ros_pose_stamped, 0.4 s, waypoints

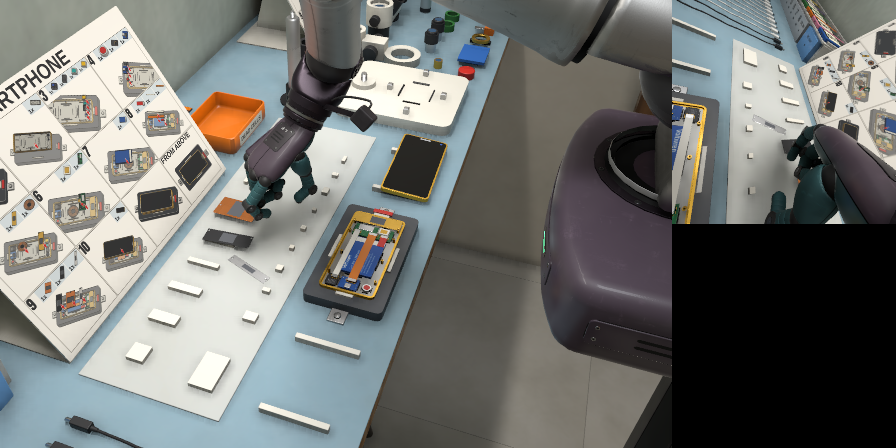R 511 -122 37, -3 -3 -100, 55 83 -4, 25, tips 17 19 106, 16 75 107, 6 43 74, -10 40 66, -22 39 59. Camera 189 556 674, 25 -71 -66, -94 -34 1
pose: {position: {x: 0.5113, y: -0.1216, z: 0.0368}, orientation: {x: -0.289, y: -0.957, z: 0.017, w: 0.012}}
gripper: {position: 0.0253}
thumb: {thumb_x: 0.0166, thumb_y: 0.0190, thumb_z: 0.1064}
index: {index_x: 0.0162, index_y: 0.0751, index_z: 0.1075}
middle: {middle_x: 0.0065, middle_y: 0.0434, middle_z: 0.0742}
ring: {ring_x: -0.0098, ring_y: 0.0400, ring_z: 0.0659}
little: {little_x: -0.0216, little_y: 0.0391, little_z: 0.0594}

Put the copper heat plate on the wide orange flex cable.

pose: {position: {x: 0.5941, y: -0.1404, z: 0.0296}, orientation: {x: -0.017, y: -1.000, z: 0.001, w: -0.025}}
gripper: {position: 0.0252}
thumb: {thumb_x: 0.0166, thumb_y: 0.0190, thumb_z: 0.1068}
index: {index_x: 0.0160, index_y: 0.0751, index_z: 0.1074}
middle: {middle_x: 0.0057, middle_y: 0.0434, middle_z: 0.0741}
ring: {ring_x: -0.0099, ring_y: 0.0400, ring_z: 0.0650}
little: {little_x: -0.0211, little_y: 0.0387, little_z: 0.0595}
